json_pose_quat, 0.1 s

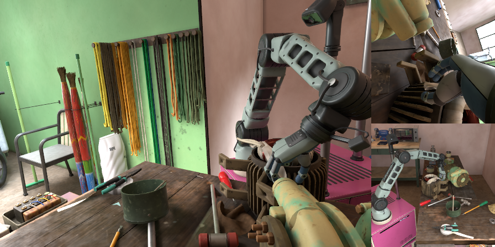R 477 542 153, -13 -23 -96, 95 -29 -5, 32, tips 12 17 104, 20 62 105, 5 62 105, -8 34 56, -18 33 50. Camera 780 979 419, -18 -95 -24, -98 20 -7
{"arm": {"position": [0.477, 0.542, 0.153], "rotation": [0.057, 0.795, 0.591, -0.121], "gripper": 0.032, "thumb": [0.012, 0.017, 0.104], "index": [0.020, 0.062, 0.105], "middle": [0.005, 0.062, 0.105], "ring": [-0.008, 0.034, 0.056], "little": [-0.018, 0.033, 0.050]}}

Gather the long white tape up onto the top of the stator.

{"arm": {"position": [0.477, 0.542, 0.152], "thumb": [0.013, 0.017, 0.104], "little": [-0.018, 0.033, 0.051]}}
